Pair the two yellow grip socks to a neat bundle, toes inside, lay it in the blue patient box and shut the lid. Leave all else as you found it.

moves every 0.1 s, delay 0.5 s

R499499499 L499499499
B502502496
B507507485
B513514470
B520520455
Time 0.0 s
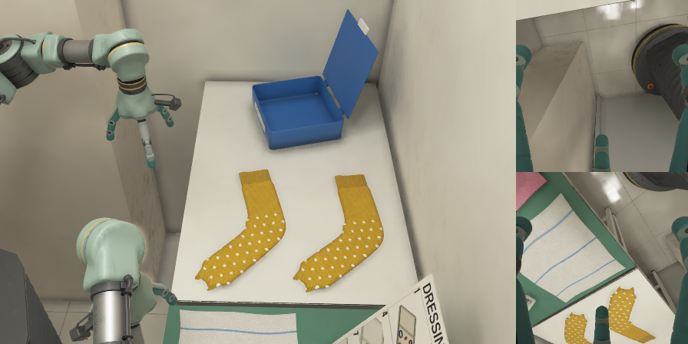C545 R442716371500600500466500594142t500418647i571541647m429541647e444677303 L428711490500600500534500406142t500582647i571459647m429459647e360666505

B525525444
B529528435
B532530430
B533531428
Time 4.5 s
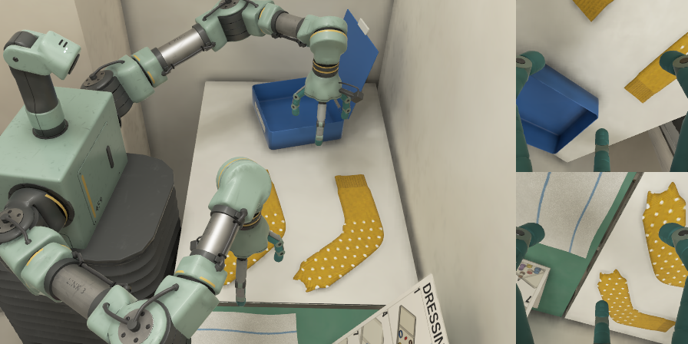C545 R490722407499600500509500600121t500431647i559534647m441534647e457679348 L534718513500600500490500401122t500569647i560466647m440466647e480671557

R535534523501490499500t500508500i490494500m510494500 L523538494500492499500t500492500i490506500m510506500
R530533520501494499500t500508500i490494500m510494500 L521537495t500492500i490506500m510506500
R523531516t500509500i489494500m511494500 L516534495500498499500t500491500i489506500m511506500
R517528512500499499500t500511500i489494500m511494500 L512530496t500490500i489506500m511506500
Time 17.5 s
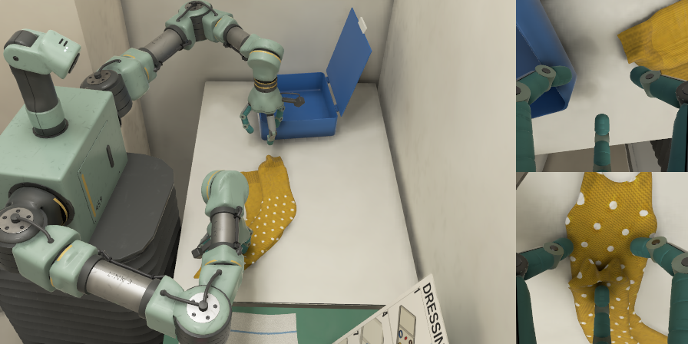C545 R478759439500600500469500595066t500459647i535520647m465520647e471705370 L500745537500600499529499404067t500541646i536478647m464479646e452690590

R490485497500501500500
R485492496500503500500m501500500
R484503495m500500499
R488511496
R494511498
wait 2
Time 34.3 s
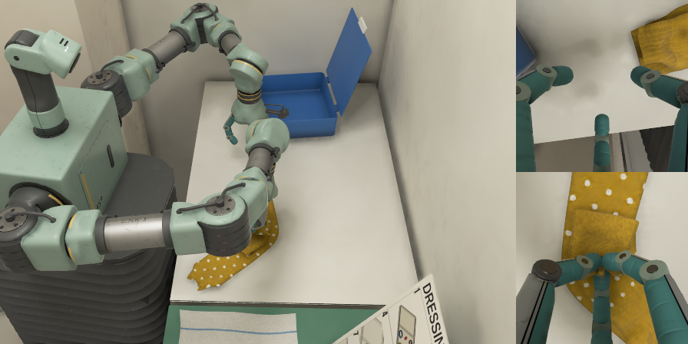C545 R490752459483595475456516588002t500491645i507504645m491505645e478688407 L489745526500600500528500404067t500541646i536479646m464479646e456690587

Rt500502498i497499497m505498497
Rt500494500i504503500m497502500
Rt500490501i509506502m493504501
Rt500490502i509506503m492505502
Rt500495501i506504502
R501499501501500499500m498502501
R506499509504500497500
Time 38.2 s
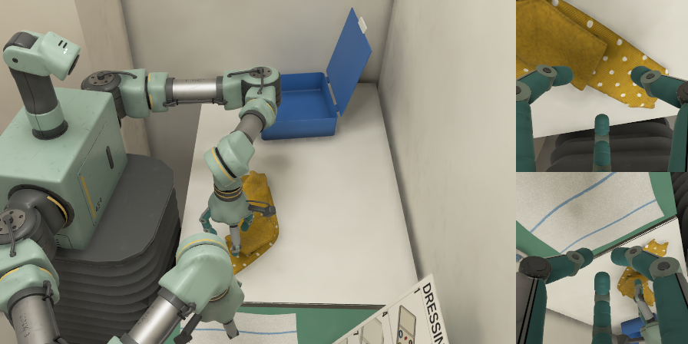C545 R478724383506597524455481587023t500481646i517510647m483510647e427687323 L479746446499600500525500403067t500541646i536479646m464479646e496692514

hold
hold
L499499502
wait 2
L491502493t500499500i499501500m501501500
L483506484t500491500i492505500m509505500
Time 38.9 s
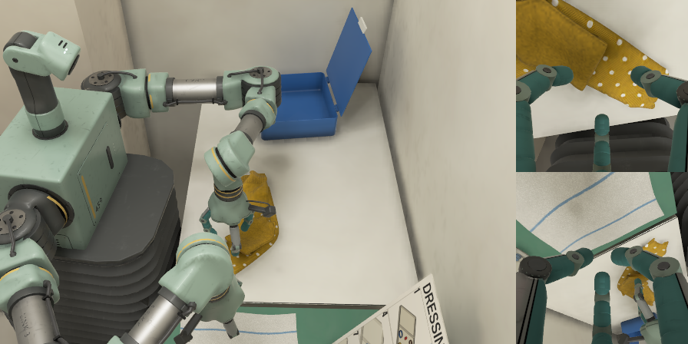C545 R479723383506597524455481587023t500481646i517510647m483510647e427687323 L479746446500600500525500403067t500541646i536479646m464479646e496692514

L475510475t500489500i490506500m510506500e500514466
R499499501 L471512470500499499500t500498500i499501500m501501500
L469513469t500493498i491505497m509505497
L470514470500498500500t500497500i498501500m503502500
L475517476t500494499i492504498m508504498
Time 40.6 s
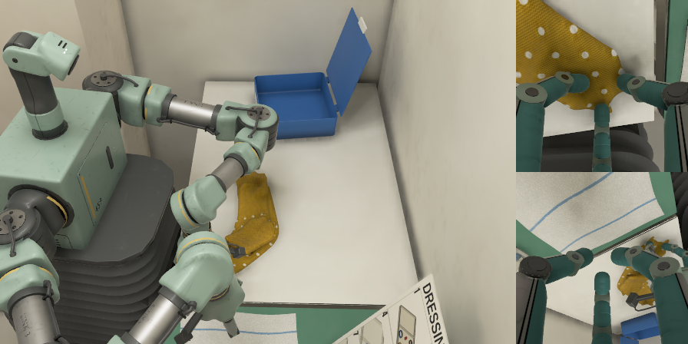C545 R479723384506597524455481587023t500481646i517510647m483510647e427687323 L463759429500600500527500404036t500527646i522487645m478487646e493703492

Lt500495500i497502501m504502500
Lt500495500i496502500m504503500
Lt500495500i496502500m504502500
Lt500495500i496502500m504502500
Lt500495500m504502500
Lt500496500i497502500m503502500
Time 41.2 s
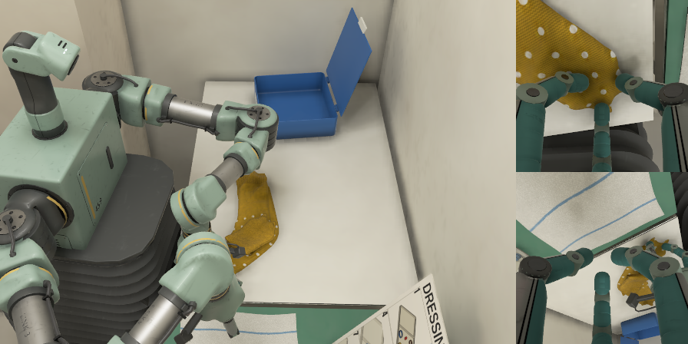C545 R479723384506597524455481587023t500481646i517510647m483510647e427687323 L463759429500600500527500404031t500524647i521488646m480488647e493703492

Lt500496500i497502500m503502500
Lt500496501i497502501m503502501
Lt500496501i497502501m503502501
Lt500496500i497502500m503502500
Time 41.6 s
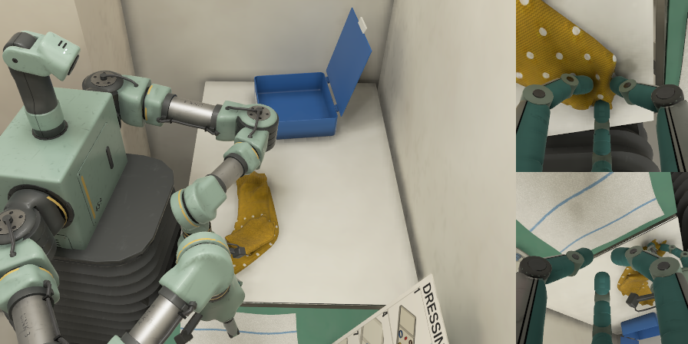C545 R479723384506597524455481587023t500481646i517510647m483510647e427687323 L463759429500600500527500404020t500517646i516491646m484491646e493703492

Lt500494500i496502500m505503500
Lt500494500i496502500
Lt500499499i496503500m502502500
Li495504499m500501499
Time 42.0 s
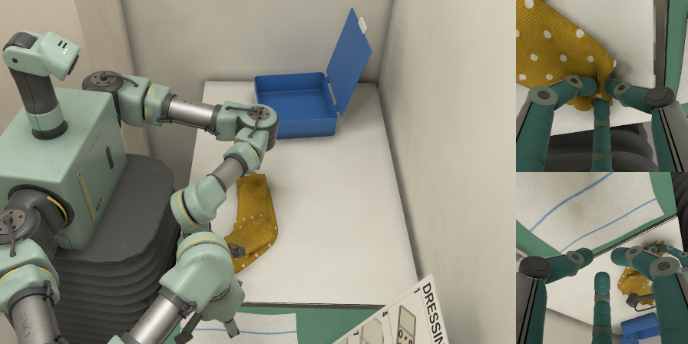C545 R479723384506597524455481587023t500481646i517510647m483510647e427687323 L463759429500600500527500404011t500512646i513493646m488493646e493703492

Lt500496498i498502498m503503498
Lt500485494i487508492m515509492
Lt500476487i476513482m525515482
Lt500471481i469518474m532519473
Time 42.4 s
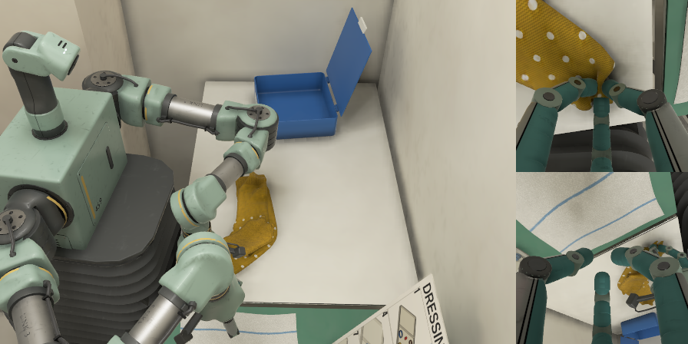C545 R479723384506597524455481587023t500481646i517510647m483510647e427687323 L463759429500600500527500404006t500508648i511493647m490494648e493703492

hold
hold
hold
hold
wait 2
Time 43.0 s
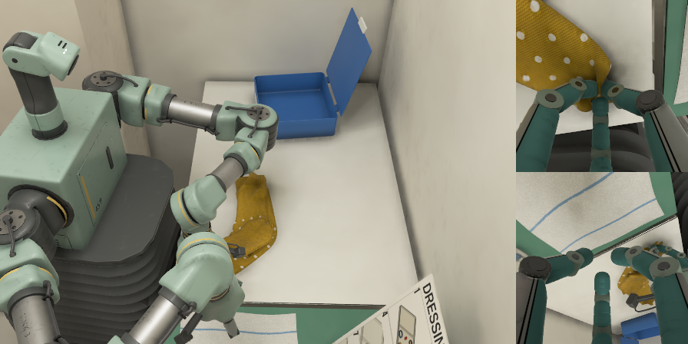C545 R479723384506597524455481587023t500481646i517510647m483510647e427687323 L463759429500600500527500404003t500506647i509493647m492493647e493703492

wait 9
L501495504
L504483507
L511470513498499501500
L518460520496498503500
L526461528493496506500e507489550
L532467535491494508500e505499561
L536479540490493509500
L537492543489492509500
L533504541489493508500
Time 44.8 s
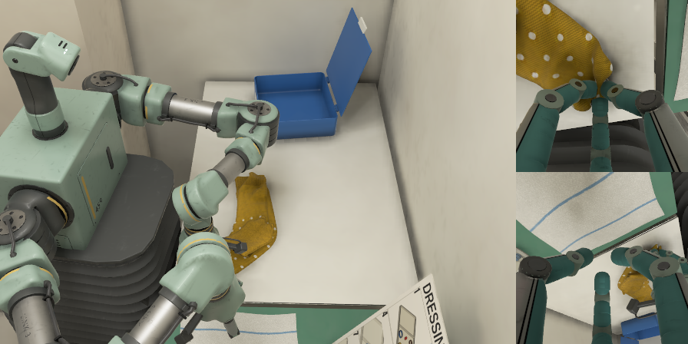C545 R479723383506597524455481587023t500481646i517510647m483510647e427687324 L465753431499600499527500404003t500506647i509493647m492493647e494698497

L527516535490495507500
L520521527493498506500
L514522520495499504500
L509516513496500503500
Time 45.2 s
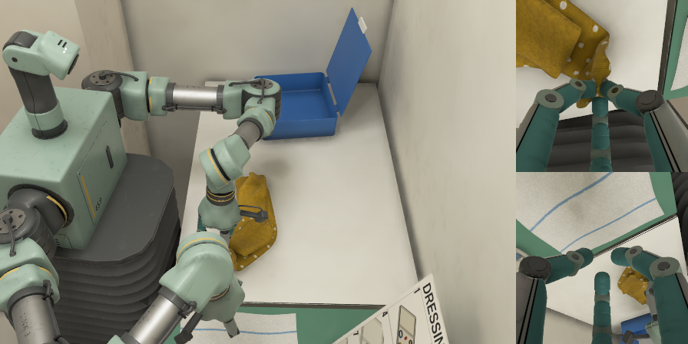C545 R479723384506597524455481587023t500481646i517510647m483510647e427687323 L474744441492599491533494406003t500506647i509493647m492493647e496698513

L505509508
hold
hold
hold
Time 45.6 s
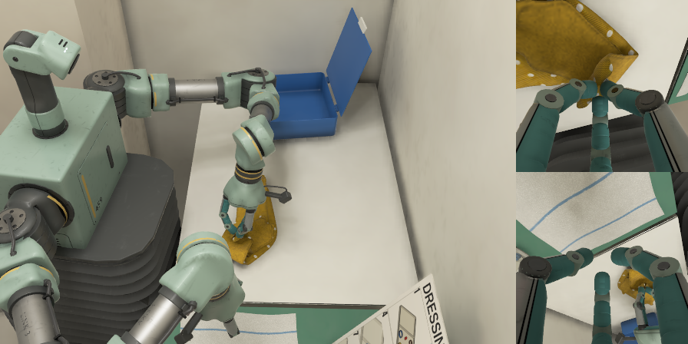C545 R479723384506597524455481587023t500481646i517510647m483510647e427687323 L484748452484596478540486409003t500506647i509493647m492493647e492706534

Lt500474482i471519475m530520474
Lt500482488i478515483m522515482
Lt500500496i495505494m505505494
Lt500512499i507498499m492498499
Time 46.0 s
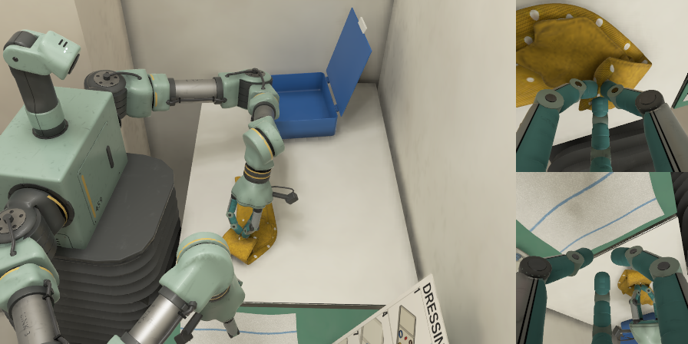C545 R479723384506597524455481587023t500481646i517510647m483510647e427687323 L487752456481595475540484410003t500506647i509493647m492493647e490710539

Lt500513500i509496501m490496500
Lt500513501i510495502m489495501
Lt500505500i505497501m494497501
Lm499499500
L500499501501500499500t500498500m501500500
L503499506503500497500i499500500
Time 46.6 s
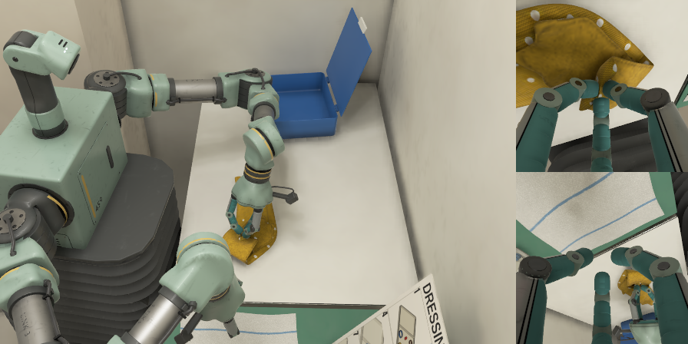C545 R479723384506597524455481587023t500481646i517510647m483510647e427687323 L487752456481595475540484410010t500513646i511494645m489494645e490710539

L508499512506500495500
L513498519509500493500
L516497523512500491500
L515491522512500490500
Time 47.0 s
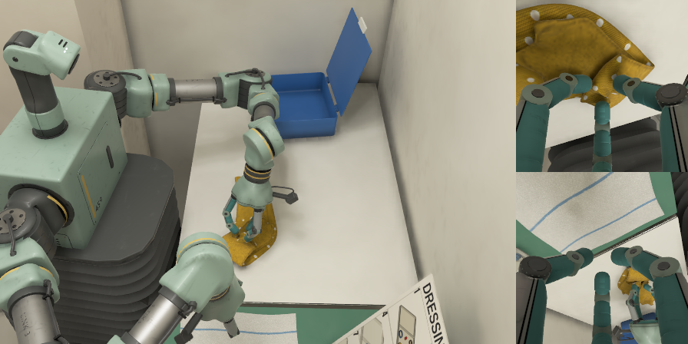C545 R479723384506597524455481587023t500481646i517510647m483510647e427687323 L487752456481595475540484410026t500521646i518490646m482490646e490710539

L513484519512500490500
L508477513511500491500
L504474508509500493500
L501479504506500496500
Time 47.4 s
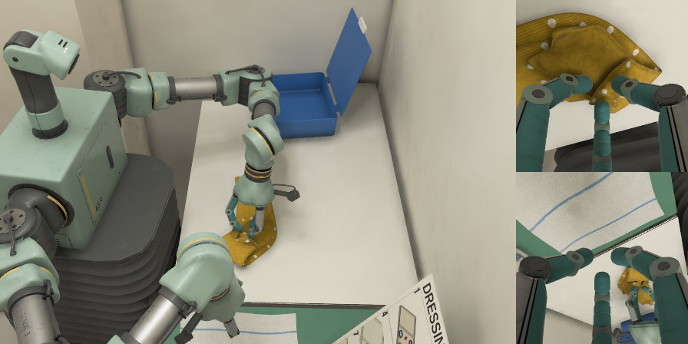C545 R479723384506597524455481587023t500481646i517510647m483510647e427687323 L489752459486597481539488409024t500520646i517490646m483490646e491707539

hold
hold
hold
hold
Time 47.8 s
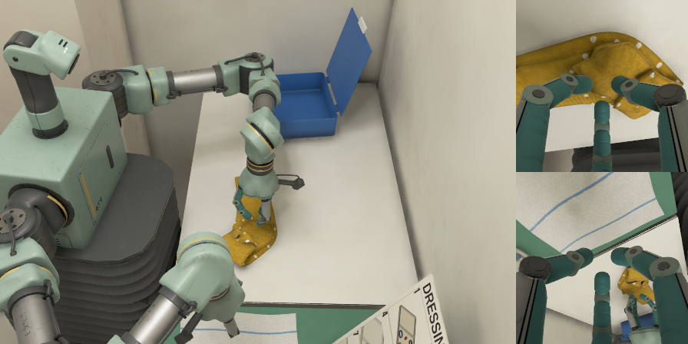C545 R479723384506597524455481587023t500481646i517510647m483510647e427687323 L494747466497600496538497408024t500520646i517490646m483490646e492694538

L491500489t500509500i508496500m492496500
L481501477500502499500t500518500i515492500m485491500
L472502465500503499500t500519500i517490500m483490500e508507461
L469502461500504500500t500513500e508510457
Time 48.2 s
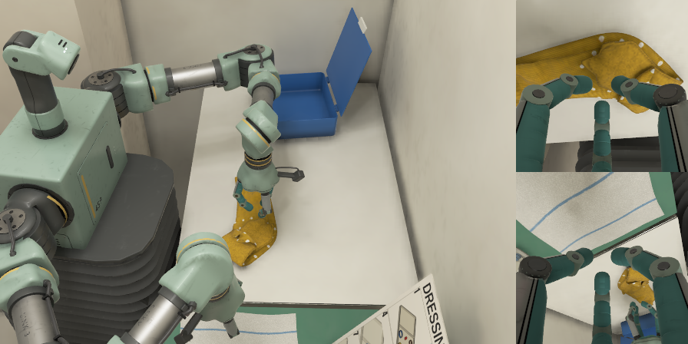C545 R479723384506597524455481587023t500481646i517510647m483510647e427687323 L495743467500600500538500408024t500520646i517490646m483490646e492691537

Re503504501 L469502462500503500500
L473501467500503500500
L477502474
L482501480
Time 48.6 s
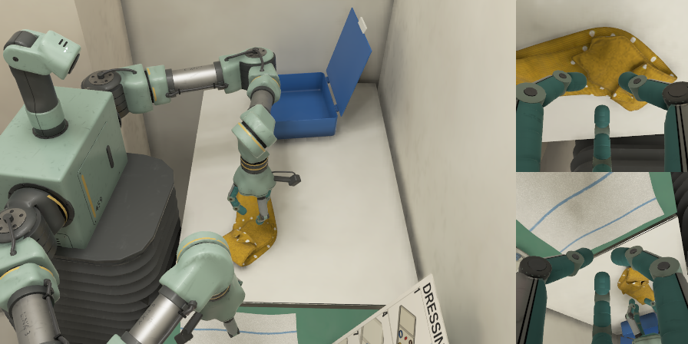C545 R479723384506597524455481587023t500481646i517510647m483510647e427687323 L491744462500600500538500407046t500532647i526485646m474485646e493691534

L489499488499501500500
L494499494
hold
hold
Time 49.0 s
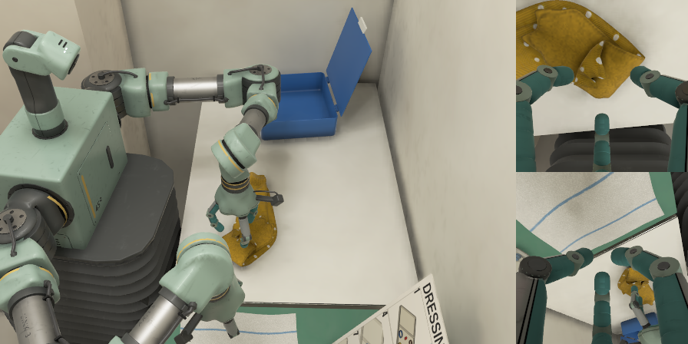C545 R479723383506597524455481587023t500481646i517510647m483510647e427688323 L481745448500600500534500406066t500541647i535479646m465480646e496694516

L499499501500500500500
hold
L502500501500500497500
L507502501501500493500
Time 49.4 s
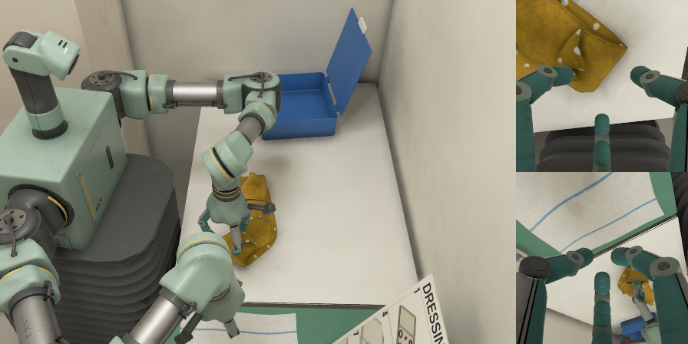C545 R479723384506597524455481587023t500481646i517510647m483510647e427688324 L478745445500600500533500406066t500541647i535479646m465480646e496695512

L512505501501500487500
L515508502502500482500
L517512504502500483500
L519517507501500488500
L520517511
L521512515
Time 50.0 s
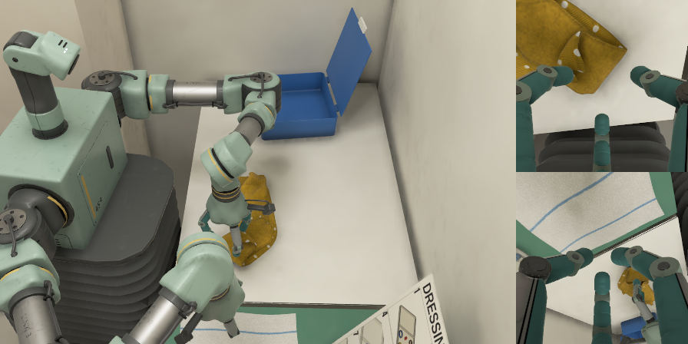C545 R479723384506597524455481587023t500481646i517510647m483510647e427688323 L479745445503600500533499406066t500541647i535479646m465480646e496694512

L521505517
L521501517
L521499517
L522499518
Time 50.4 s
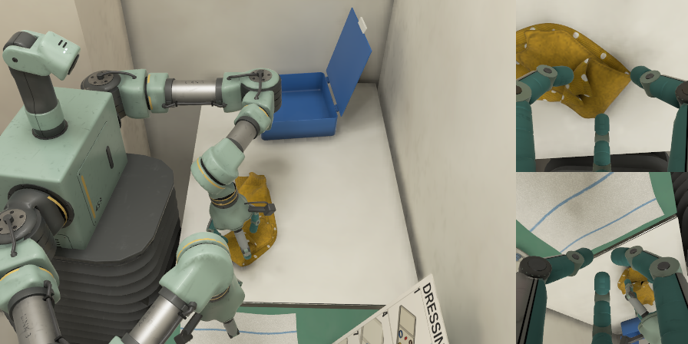C545 R479723383506597524455481587023t500481646i517510647m483510647e427688323 L486750446522598502532495406066t500541647i535479646m465480646e496692512

L522499518
L522499518
L520496517
L518491516
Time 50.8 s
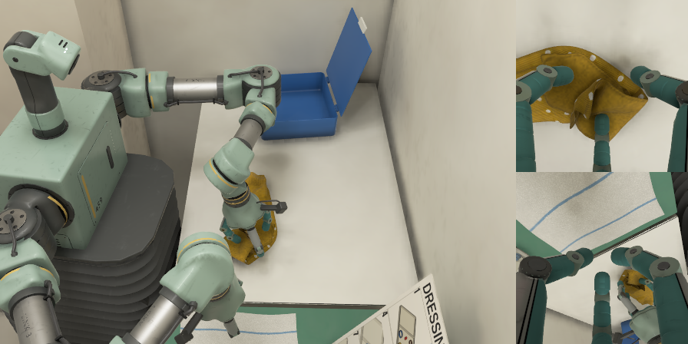C545 R479723384506597524455481587023t500481646i517510647m483510647e427688323 L494753451522597502532495406066t500541647i535479646m464480646e495693519

L511483511500500501500
L499475502500500502500
L483475491500500505500
L468483481499500508500
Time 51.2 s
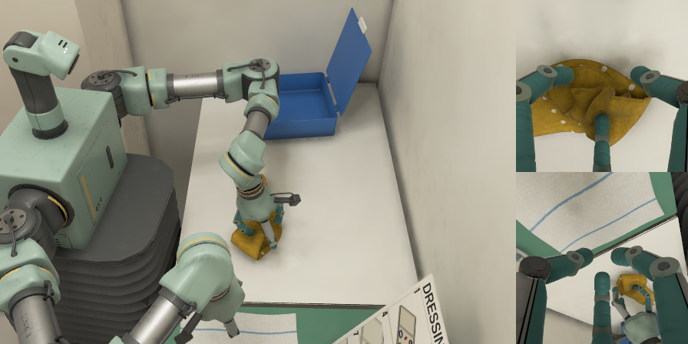C545 R479723384506597524455481587023t500481646i517510647m483510647e427688323 L501753456522597502532495406066t500541647i535479646m464479646e495693525

L459492476499500510500
L455498474499500510500
L457499475499500510500
L462500478499500509500e502514472
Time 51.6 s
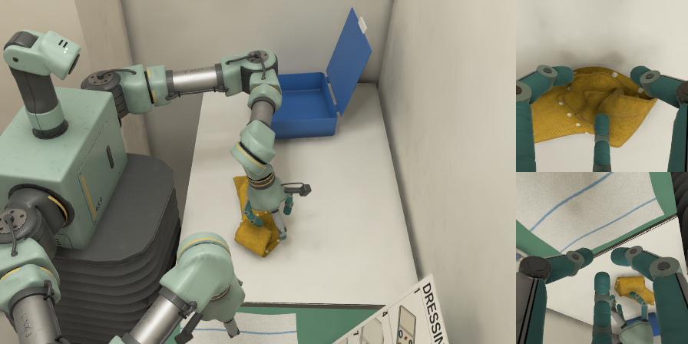C545 R479723384506597524455481587023t500481646i517510647m483510647e427688323 L504747460521598502532495406066t500541647i535479646m464479646e494688528

L468500481499500508500
L474500486499500506500
L481499490499500505500
hold
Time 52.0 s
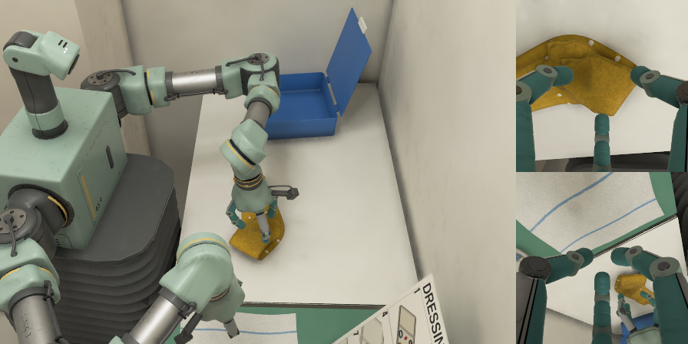C545 R479723383506597524455481587023t500481646i517510647m483510647e427688323 L493745453512599501533497406066t500541647i535479646m464479646e495688521

hold
hold
L499499501
hold
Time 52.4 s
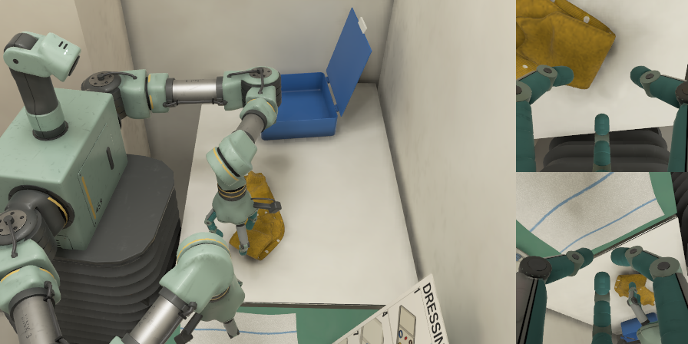C545 R479723384506597524455481587023t500481646i517510647m483510647e427689324 L482745445503600501533500406066t500541647i535479646m464479646e496692513

Rt500496500i503502500m496502500 L500500501
Rt500487500i511506500m489506500 L505506503500498500500
Rt500480500i518510500m482510500 L511513506500497500500
Rt500475500i522513500m478512500 L516520508500495500500
Rt500474500i524514500m476514500 L518524509500495499500
Rt500474500i524514500m476514500 L514525507500496499500
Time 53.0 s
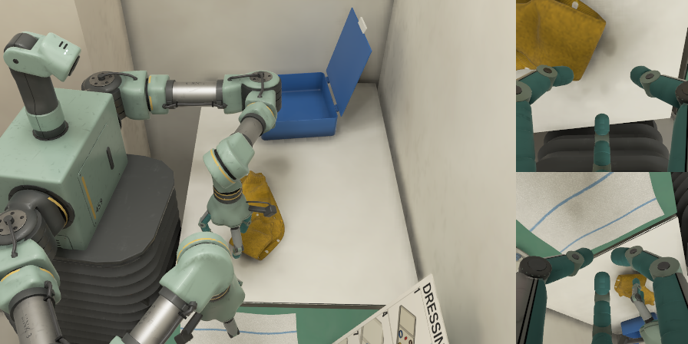C545 R479723384506597524455481587023t500481646i517510647m483510647e428688324 L479745444500600500533500406066t500541647i535479646m464479646e496693512

Rt500474500i525514499m476514499 L509524505
Rt500473499i524514499m476514499 L504520503
Rt500484500 L501515502
L500509501
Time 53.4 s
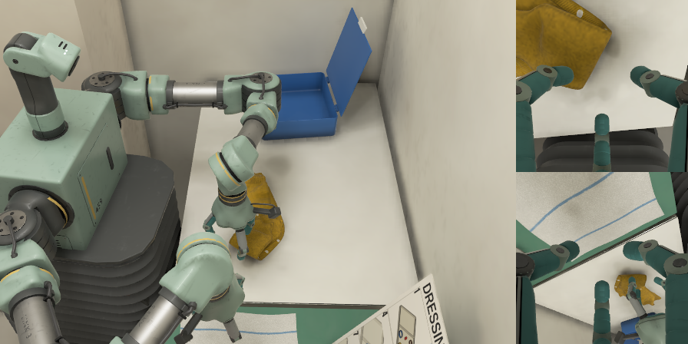C545 R479723384506597524455481587060t500461647i532519647m468519647e428688324 L482749445500600500536500407066t500541647i535479646m464479646e496696514

Rt500496500 L499505501
Li502500501
Rt500499500 Li502500502
Rt500501500
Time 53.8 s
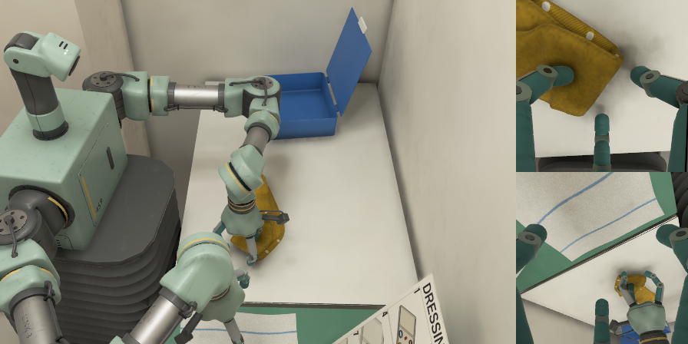C545 R479723384506597524455481587128t500427647i562536647m438536647e427688324 L486757447500600500539500408066t500541647i535479646m464479646e495701516

Li503501502
Li503501503
Lt500492500i495504502m507504500
Lt500488500i491506501m510506500
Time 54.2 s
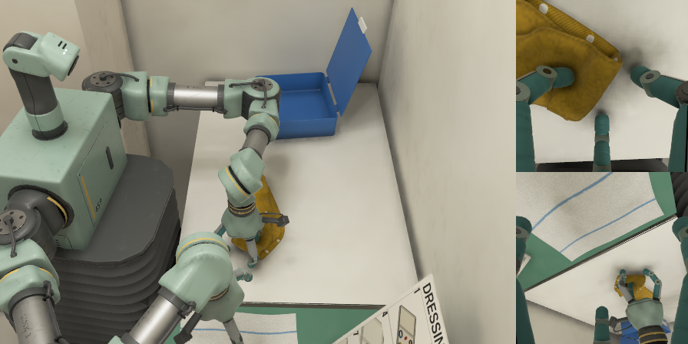C545 R478723384506597524455481587142t500417647i571541646m429541647e427688324 L486759447501600501539500408065t500541647i534479645m464479646e495701516

Lt500488500i491506501m510506500
Lt500488500i502500500m510506500
Lt500488500i505498501m510506500
Lt500488500m510506500
Lt500488500m510506500
Lt500495500m510505500
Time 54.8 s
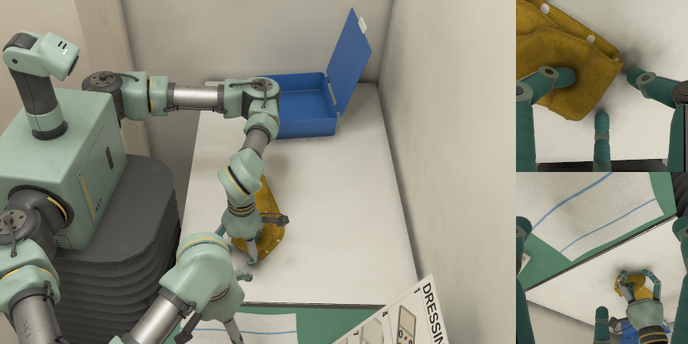C545 R479723384506597524455481587142t500418647i571541646m429541647e428689324 L486758447502600501539500408052t500532647i531481646m471483646e495701516

Lt500495500m505502500
Lt500499499i502500501m501500499
Lt500489495i489507498m511507493
Lt500481489i477514492m522513484
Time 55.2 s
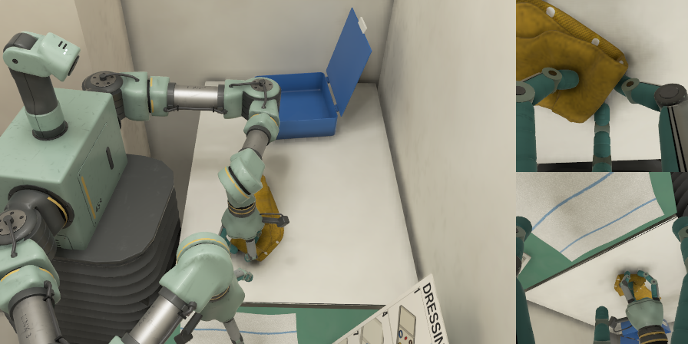C545 R478723383506597524455481587142t500418647i571541646m429541647e428689324 L486759447502600501539500408033t500518647i530482645m482490647e495701516

Lt500477486i470518486m527516478
Li477513489m522514482
L499494504t500482488i483510491m522515482
L499483508
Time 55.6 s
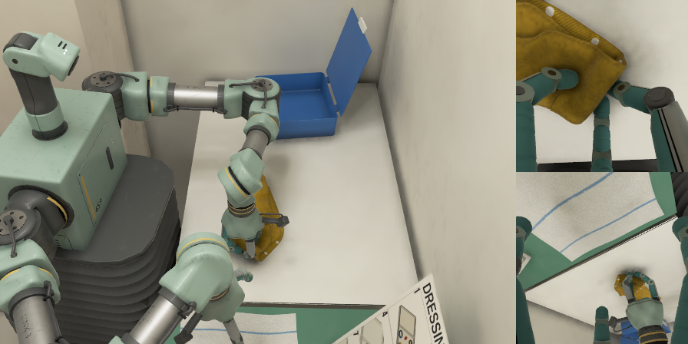C545 R479723384506597524455481587142t500418647i571541646m429541647e428689324 L486759447501600501539500408024t500512646i530482645m489493646e495701516

L500474514499497501500t500481488
L501472519497491501500i482511490m522516481
L501475521496485502500m523516481
L501479522495481502500t500480487i482511489m523516480
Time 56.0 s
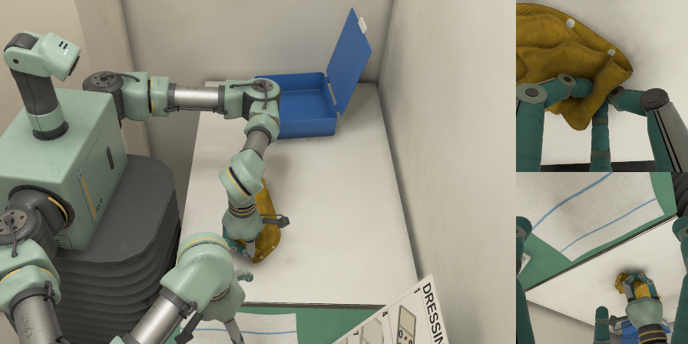C545 R479723384506597524455481587142t500418647i571541646m429541647e427689324 L486759447501600500539500408004t500504643i516490641m496495642e495702516

L500481522495479502500m524516480e495506529
L500482523494478502500i481511489
L501483524494477502500m524517479
L501486525494477502500t500479486i481511488
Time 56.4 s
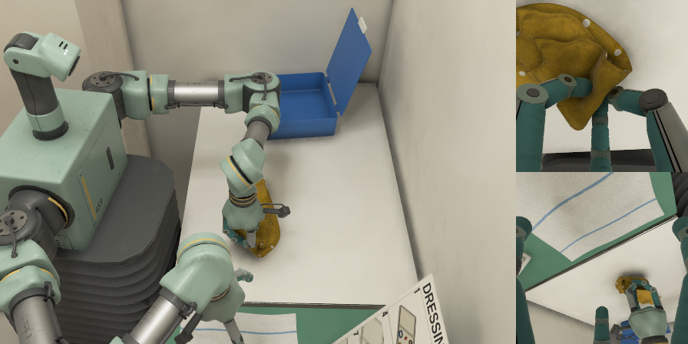C545 R479723383506597524455481587142t500418647i571541646m429541647e427688324 L487752451500600499544499410003t500504644i516490642m496495643e495698523

L501487526494478503500
L501488527494478504500t500480487i481510489m524517480
L501490529493478505500i482510489m523517480
L502493531493478506500t500481488i483509490m522516481
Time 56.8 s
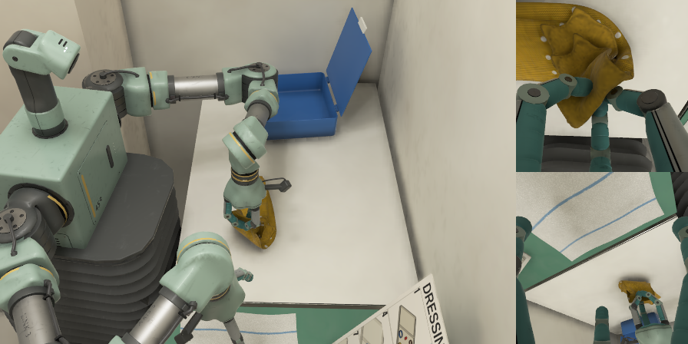C545 R479723384506597524455481587142t500418647i571541646m429541647e427687323 L487746457499600493562495422003t500504644i516491642m496495644e494699530

L502495533492479506500t500482488i484508491m521516482
L502498533492479506500t500483489i485508492m520515484
L502502534491479505500t500484490i486507493m519515485
L502505534491480505500t500485491i487506494m518514486
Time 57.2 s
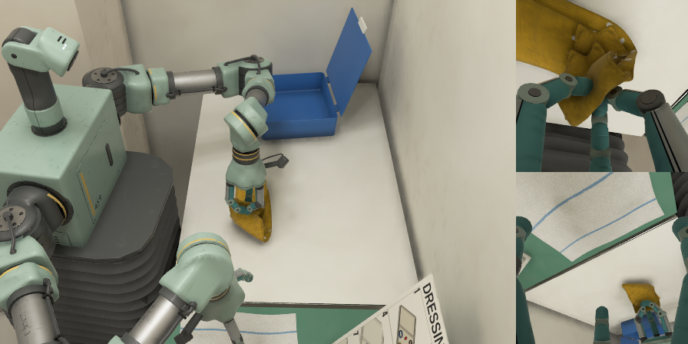C545 R479723384506597524455481587142t500418647i571541646m429541647e427687323 L488742465499599485580492441003t500503644i516491642m496494644e490702542

L503510537491482501500i488506494
L503516541491485495500t500486492i488505495m517513488
L503520542492487490500i489504495m516513488e449519553
L502522540493490488500t500487493i490504496m515512489
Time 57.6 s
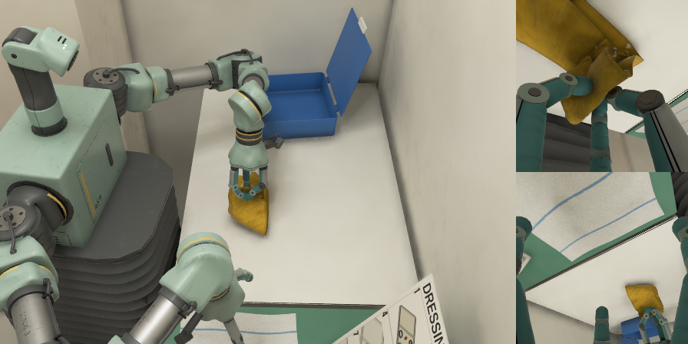C545 R479723384506597524455481587142t500418647i571541646m429541647e427687323 L488741475497597476593494464003t500503645i517492642m496494644e484706556

L502520534494492489500t500488494i492503497m513511491
L502516527495494490500t500490495i493502498m512511492
L501511518497496493500t500491495i495501498m510510493
L499506510t500492496i497500499m508509494
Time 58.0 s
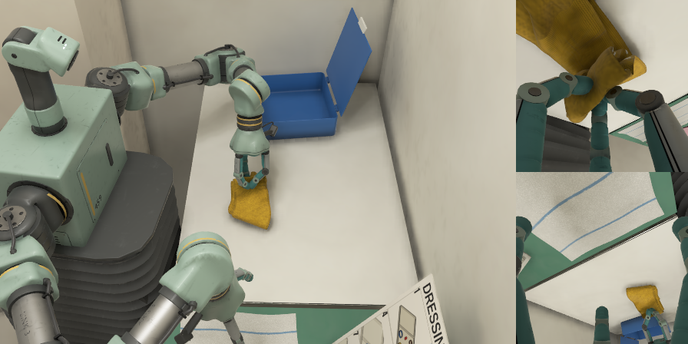C545 R479723384506597524455481587142t500418647i571541646m429541647e427687323 L490744487501594465599493485004t500504645i517492643m496494645e471713571

Lt500494497i499499500m506507496
Lt500496498i501498501m504506497
Lt500496498i502497501m503505498
Lt500497499i502498501m502505499
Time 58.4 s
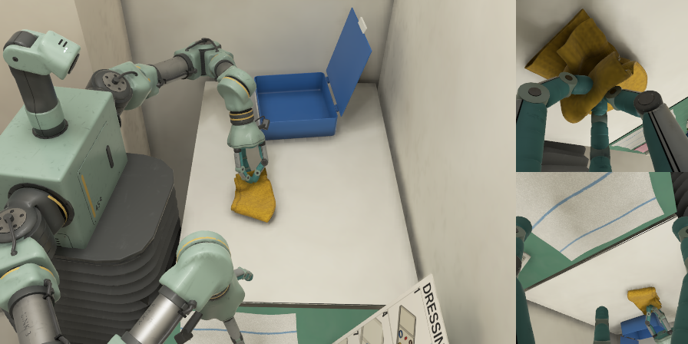C545 R479723384506597524455481587142t500418647i571541646m429541647e427688323 L491751500519589458598478497005t500504646i518491644m496494646e452716587

Lt500498499i502498501m501504499
Li502499501
L500499499m501504499
Lt500497499i501499501
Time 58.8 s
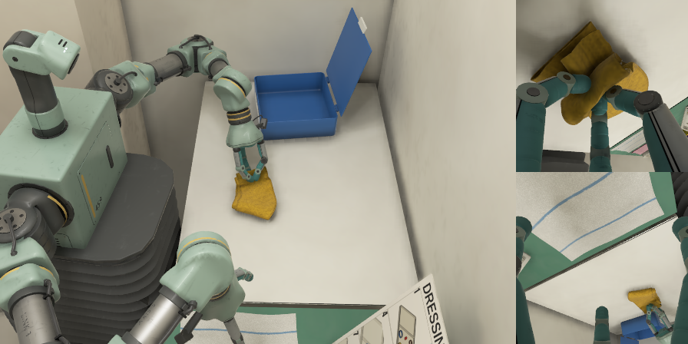C545 R479723384506597524455481587142t500418647i571541646m429541647e427688323 L491753501521588458597476499007t500505646i520489645m496494646e450716588

Li501499500m501503499
L499499499t500497499i501499500
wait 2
Lm501503499
hold
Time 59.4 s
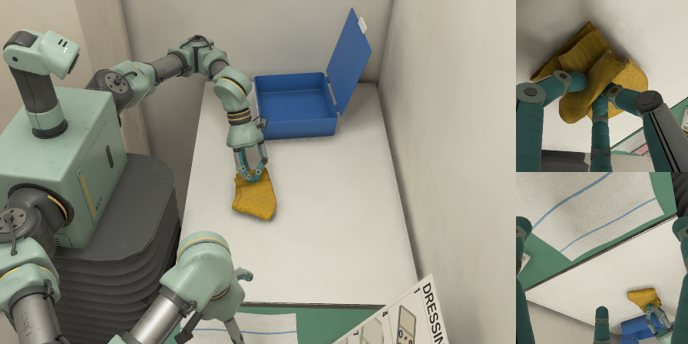C545 R479723384506597524455481587142t500418647i571541646m429541647e427688324 L491753501521588458597477499011t500506647i523487646m495494647e451716588

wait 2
L496494507
L493488512501499500500t500508503i507496503m492498503
L493477513506499503500t500538507i525485505m465482507
L495469507513501506500t500565502i542476501m445470503
L499471498516509506500t500563496i537479498m445469497
L502480491515518504500i525485495m463479492
L503489489513525501500t500518494
